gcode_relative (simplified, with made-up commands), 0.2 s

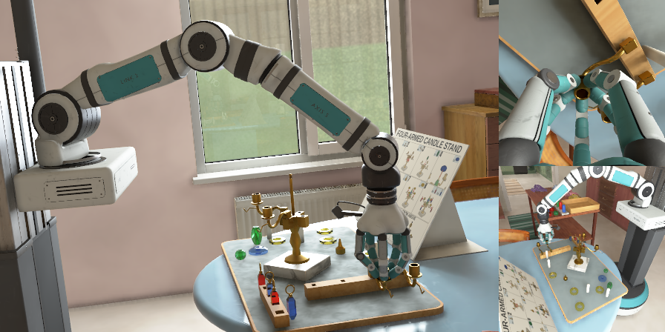R 707 -141 85, -1 4 -100, 100 6 -1, 18, tips 0 -17 146, 16 -5 146, 10 14 147, -10 13 146, -16 -5 147. Base. Camera 434 -1369 543, 1 99 -17, 100 -3 -9

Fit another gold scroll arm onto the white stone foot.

G91 G1 X0.1 Y0.2 Z2.8 A0.0 B0.0 C0.0 S1.8
M100 (thumb) 0.0 2.2 -1.5
M100 (index) -2.7 1.1 -2.2
M100 (middle) -1.6 -2.4 -2.2
M100 (ring) 1.7 -2.3 -2.0
M100 (little) 2.6 1.0 -2.2
